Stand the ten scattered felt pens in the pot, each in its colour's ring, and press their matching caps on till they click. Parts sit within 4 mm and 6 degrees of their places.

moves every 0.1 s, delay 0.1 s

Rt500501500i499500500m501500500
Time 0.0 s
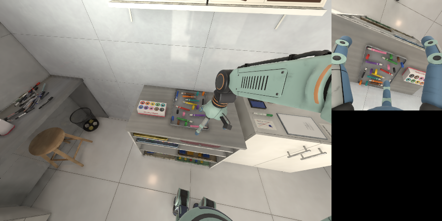C552 R552619322500600500405500530142t500418647i571541647m429541647e554512248

Rt500512500i490494500m510494500
hold
Rt500510499i491495499m509495499
Rt500507499i491495499m509495499
Rt500506500i490495500m510495500
Rt500505500i490494500m510494500
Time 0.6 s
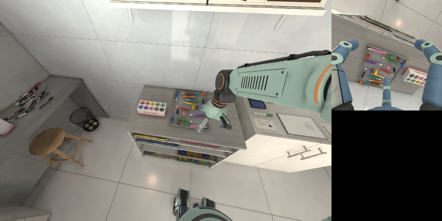C552 R552619322500600500405500530115t500433646i556533646m444533646e554512248

Rt500506500i489494500m511494500
Rt500507500i490494500m510494500
Rt500508500i490494500m510494500
Rt500508500i490494500m510494500
Rt500509500i490494500m510494500
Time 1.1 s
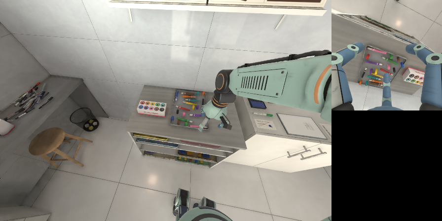C552 R552619322500600500405500530085t500444647i541524647m459524647e554512248

Rt500509500i495497500m505497500
Rt500511500i496497500m504497500
Rt500512500i496498500m504498500
Rt500501500i498499500m502499500
Rt500507499i487493497m513493497
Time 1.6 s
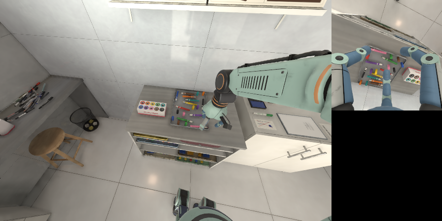C552 R552619322500600500405500530061t500460647i533519647m467519647e554512248

Rt500505500i499499500m501499500
Rt500510498i490494497m510494497
Rt500502500i505503501m495503501
hold
hold
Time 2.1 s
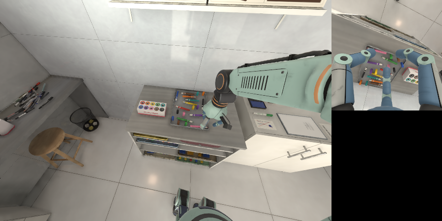C552 R552619322500600500405500530048t500466646i527515645m473515645e554512248

hold
hold
R500499500
R500493501e500493500
R500484501e500483501
R501478502e500476501
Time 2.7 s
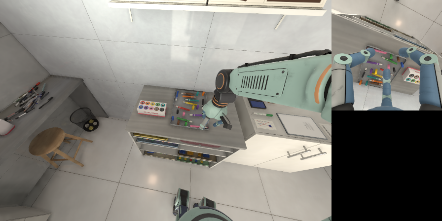C552 R552618323500600501405500530056t500465646i531518646m469518646e554511248

R501478502500500500500e499474502
R500483500e499476504
R499491498e499484503
R499499498
hold
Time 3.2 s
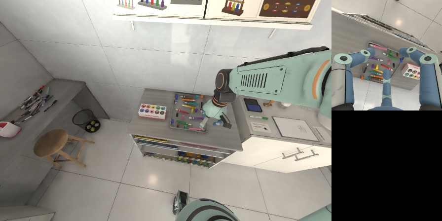C553 R552620323500600500405500530056t500465646i531518646m469518646e553511249

hold
hold
hold
B502501501
B507506504
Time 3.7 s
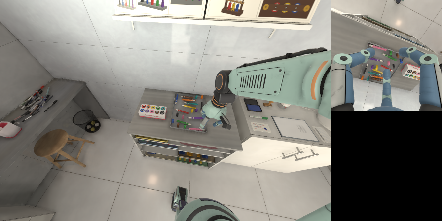C552 R552620323500600501405500530056t500465646i531518646m469518646e553511250

R500500500 B515514509
B523521514
B529527518
B533531522
B535532523
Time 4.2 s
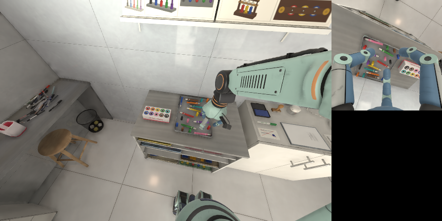C552 R552620323500600501405500530056t500465646i531518646m469518646e552511252

B536533523
B534532521
B531529520
B526524517
B519517512
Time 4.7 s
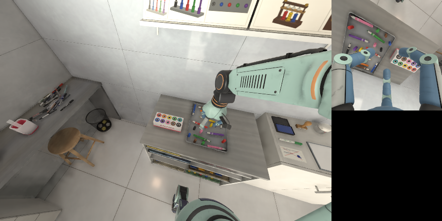C553 R552620323500600500405500530056t500465646i531518646m469518646e553511250

B511510507
hold
hold
hold
hold
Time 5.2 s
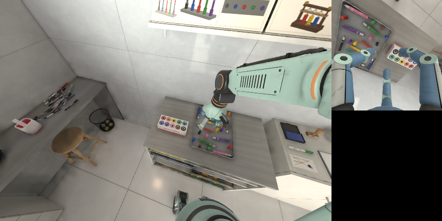C552 R552620323500600501405500530056t500465646i531518646m469518646e553511250

hold
hold
hold
R509504502499505500500t500502500i497498500m503498500
R519511506497511500500t500505500i496498500m504498500
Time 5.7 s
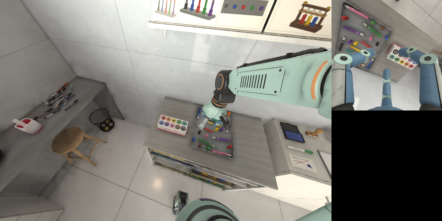C552 R552620323500600500405500531056t500465646i531518646m469518646e554512251

R527527509496520500500t500507499i491495498m509495498
R531542510496528499500t500503500i497498500m503498500
R533549510497532499500t500503501i497498501m503498501
R532549509499532499500t500503501i498499501m502499501
R532549509500532498500t500504500i497498500m503498500
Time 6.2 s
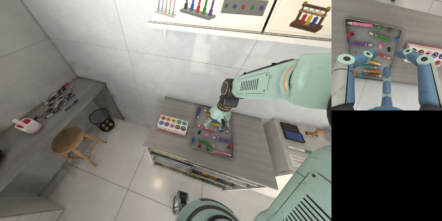C552 R568639328499600494429503570042t500471646i525515647m475515647e561521269

R531547509500532498500t500508497i490494496m510494496
R531548509501533498500t500516494i479488490m521488490
R532548509502532498500t500503500i496498499m504498499
R532546508502532498500t500494503i507504504m493504504
R531544508503531497500
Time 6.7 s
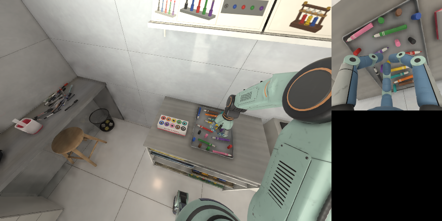C552 R585665333498600495482504598015t500482644i512507642m488507642e572537286

R527537508504527497500i507504503m493504503
R521527506503521498500
R512514503502512499500
R504504501
hold
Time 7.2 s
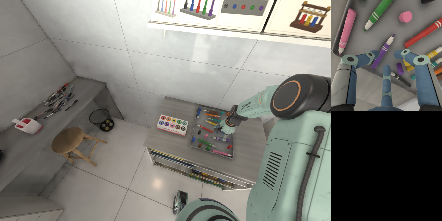C552 R596680336500600500520501598034t500474647i522513647m478513647e578546291

hold
R500510501501499499500
R500520501501498499500
R500524501
R500522501
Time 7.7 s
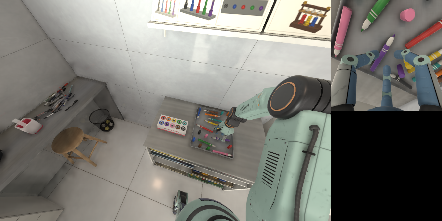C552 R596686336501600500518499598035t500474647i522513647m478513647e579550294

R500518499
R500511500
R500505500
hold
hold
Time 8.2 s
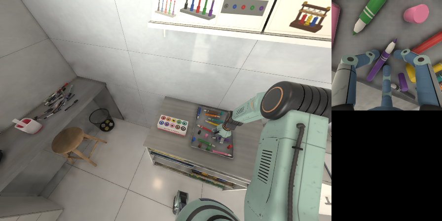C552 R596692336501600501518499598035t500474647i522513647m478513647e580555296

hold
R500500500
R500501500
R500502500
R500500500
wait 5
Rt500504500i497498500m503498500
Rt500505500i496497500m505497500
Rt500505500i495497500
Rt500505500i495497500m505497500
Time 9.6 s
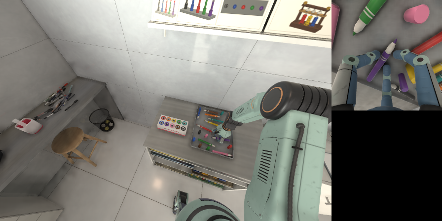C552 R596692336501600501518499598028t500478647i519511647m481511647e580554296

Rt500505500i495497500m505497500
Rt500505500i495497500m505497500
Rt500502499i497498499m502498499
Rt500509496i489494494m510494494
Rt500515492i482489489m517490489
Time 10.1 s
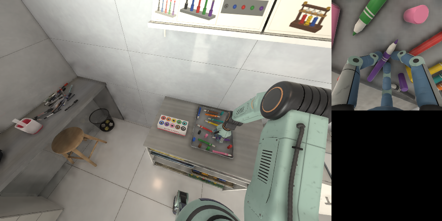C552 R596692336501600501518499598019t500481647i515509647m486509647e580554296

Rt500519490i481487487m519488487
Rt500517491i486489490
Rt500517491i487489490m513489490
hold
hold
R496482501499501502500
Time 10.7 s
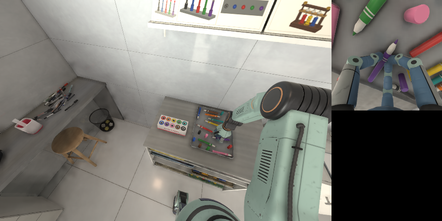C552 R596692336501600501518499598008t500483646i506507643m494507643e580555296

R490463503499502505500
R476457506499503511500
R462461509498503517500
R453467513498501521500
R449472514498500524500
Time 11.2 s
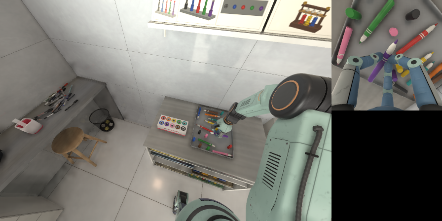C552 R583674340482598499522505597008t500483646i506507643m494507643e576544291

R446476515499500527500
R446479515500499528500
R445481515501498530500
R444483514502498531500
R444486514503499531500
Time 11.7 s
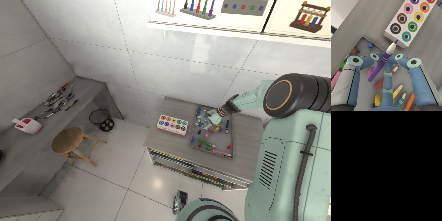C552 R553661347438578497514515598008t500483646i506507643m494507643e574549295

R443487515504499532500
R444489515506498532500
R444491514507498532500
R444493514507499531500
R447495513508500528500
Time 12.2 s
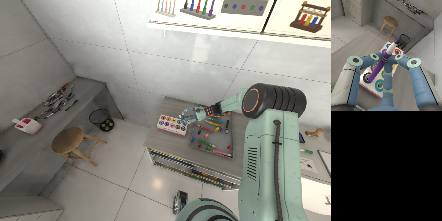C552 R521653355405532499502511599008t500483646i506507643m494507643e569566305

R455498511508500523500
R466501508506500518500
R481502504504500510500
R494501501
R499500499500501501500
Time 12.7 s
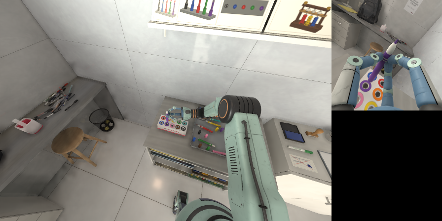C553 R504651359400502500500500600008t500483646i506507643m494507643e562579310

hold
hold
R500509500
R500517499
R501521499
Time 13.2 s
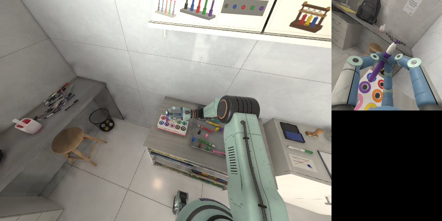C552 R503654359400501500500501600008t500483646i506507643m494507643e562582311

R501518500
R500517500
R499515500
R500516500
R500518500499500498500
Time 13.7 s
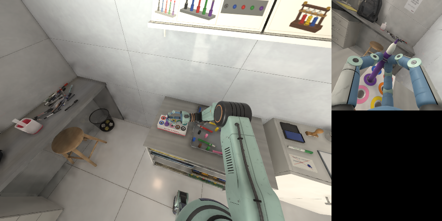C552 R503663359400501500500500600008t500483646i506507643m494507643e562591313

R500515500499500489500
R499512500500500479500
R500509499500500479500
R500507499500500484500
R500504501500500486500i488489491
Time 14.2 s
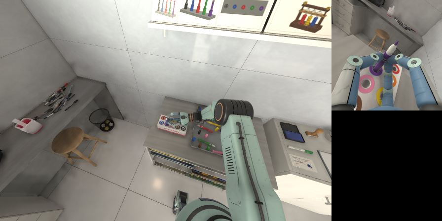C552 R503671359403526500501501600007t500484646i506507643m495508643e561582312

R499502501500500487500
R499501500500500491500
Rm512489491
hold
hold
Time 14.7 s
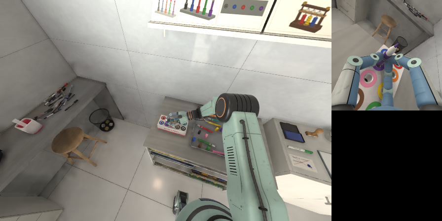C552 R503672359409541501501501600007t500484646i506507643m495507643e559576310

Rt500513494i490492493m509491493
Rt500504498i497497498m503497498
Rt500499500i501500500m499501500
Rt500497500i503501500m497502500
Rt500495500i504502500m496503500
Rt500494500i510504502m491503502
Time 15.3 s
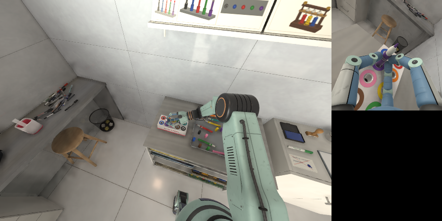C552 R503672359409541501501501600013t500480646i508509643m492509643e559576310

Rt500494500i512504503m490503503
Rt500498501i509502503m491502503
Rm494501502
hold
R503499500t500501500
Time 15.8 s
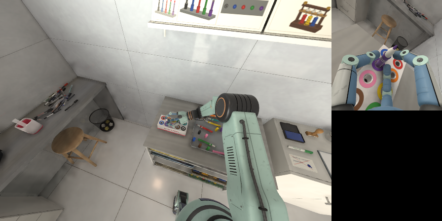C552 R503672359409541501501501600030t500476647i520512646m481511646e559576310

R518494502500501500500m499500500
R535489506500502499500i501500500
R548492514500502494500
R556499523500502488500
R555503527499501482500
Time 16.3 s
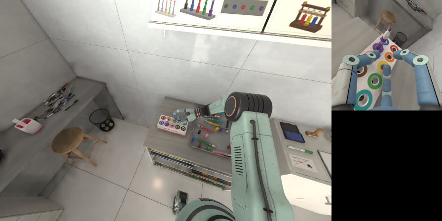C552 R526670367414551503504501600031t500476647i520512647m480511647e568573308

R556504528498500478500
R556505529497501475500
R554506529497502474500
R555506529498504472500
R553507528499505472500
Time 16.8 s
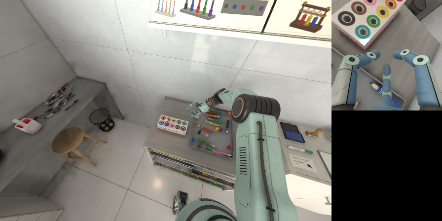C552 R554673380442582502508503600031t500476647i520512647m480511647e573576308

R554507529500507471500
R553508529501509471500
R551507528503510473500
R548507526505509475500
R540506522505508479500
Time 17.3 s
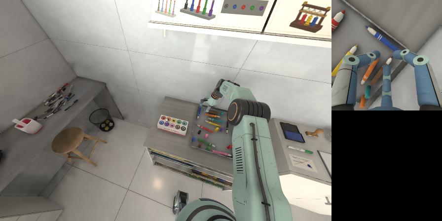C552 R585677395489599510523492597031t500476647i520512647m480511647e573585310

R529505516504506485500
R516504509503504492500
hold
R499501501500500499500
hold
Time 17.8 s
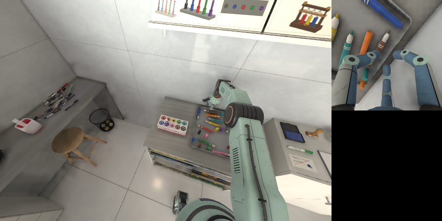C552 R593679400504599514527485595031t500476647i520512647m480511647e572590311

hold
R500510498498501500500
R501522496495502501500
R501528497496502501500
R500526499
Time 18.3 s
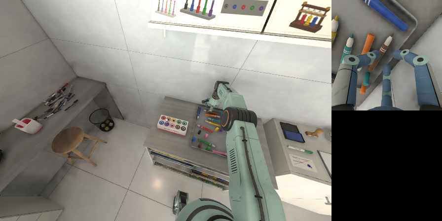C552 R593687399503600509529490595031t500476647i520512647m480511647e572601311

R500518499
R500512499
R500506500
hold
R500503501
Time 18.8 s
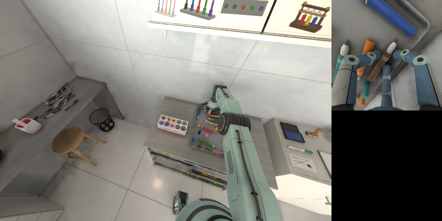C552 R593692399503599509530490595030t500477646i520512647m480511647e572606311

hold
hold
Rt500505500i496498500m504498500
hold
Ri496498500m504498500
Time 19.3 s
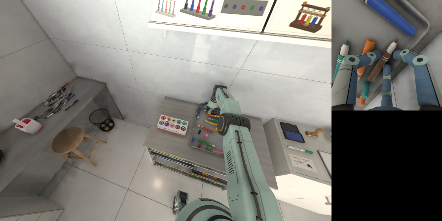C552 R593692399503600509530490595025t500480646i518511647m482510647e572607311

Rt500505500i496497500m504497500
Ri496497500m504497500
Rt500499500i496497500m504497500
Rt500499500i495497500m505497500
Ri495497499m506496499
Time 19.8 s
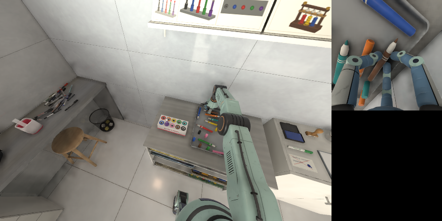C552 R593692399503599510530490595018t500480647i514508647m487508647e572607311

Ri494496499m506496499
Ri494496499m506496499
Rm506496499
Ri494496499m506495499
Ri494495499
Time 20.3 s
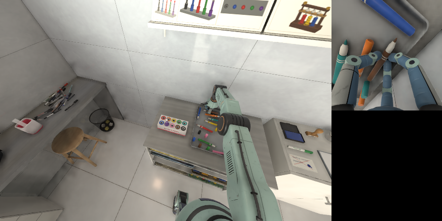C552 R593692399503599510530490595012t500480647i509507648m492507648e572607311

Rt500507497i492493494m509493494
Rt500514494i485489488m516489488
Rt500519491i479486483m522485482
hold
Ri481487485
hold
